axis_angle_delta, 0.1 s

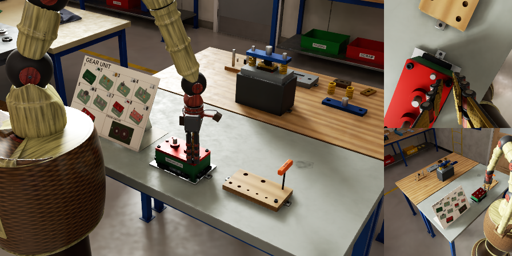R 445 -257 99, 0 0 -100, -85 -53 0, 20. Base. Camera -575 -1124 981, 66 56 -50, 65 -76 0

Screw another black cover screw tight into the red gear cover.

position: 0.0 0.0 -0.1; rotation: 0.01 0.01 -1.00 9.0; gripper: 0.0
base: 0.0 0.0 0.0
